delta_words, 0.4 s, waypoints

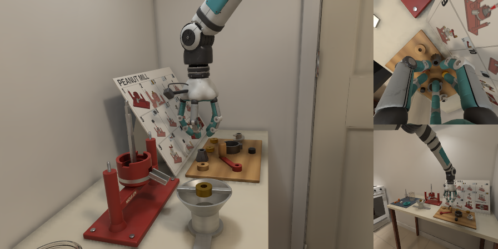R 27 218 722, -1 100 0, 33 1 94, 40, tips 0 -28 146, 26 -8 146, 16 22 146, -16 23 146, -26 -8 146. Base. Camera 320, -2 27 96, 100 6 0

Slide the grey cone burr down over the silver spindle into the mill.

R down 60 tipaway 0 open 1t500500500i500500500m500500500r500500500l500500500
